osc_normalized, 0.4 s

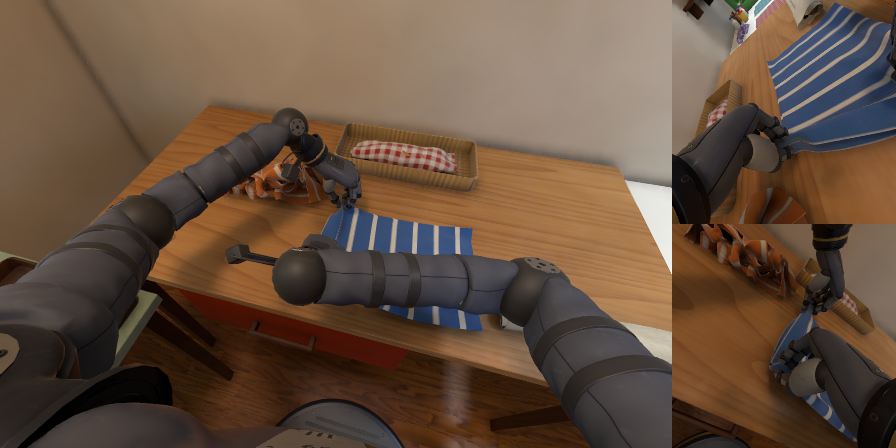R 388 139 884, 1 8 -100, 100 1 1, 1, tips 17 42 122, 21 59 125, 4 58 124, -13 54 122, -27 55 109. L 584 129 881, 0 -1 -100, -15 99 -1, 0, tips 16 -42 123, 21 -57 125, 4 -56 124, -12 -53 122, -28 -55 110. Base. Head 15 52. Camera 123 19 1407, 60 16 -79, 26 -97 0

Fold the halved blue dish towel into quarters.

[-0.011, -0.077, 0.203, 0.131, 0.010, -0.002, 1.00, 0.000, 0.000, 0.000, 0.000, 0.000, 0.000, 0.000, 0.000, 0.000, 0.000, 0.000, 0.000, 0.000, 0.000, 0.000, 0.003, -0.061, 0.186, 0.033, 0.001, 0.040, 1.00, 0.000, 0.000, 0.000, 0.001, 0.009, -0.001, 0.002, 0.008, 0.001, 0.000, 0.007, 0.000, 0.000, 0.000, 0.000, 0.000, 0.000, 0.000, 0.000, 0.000]
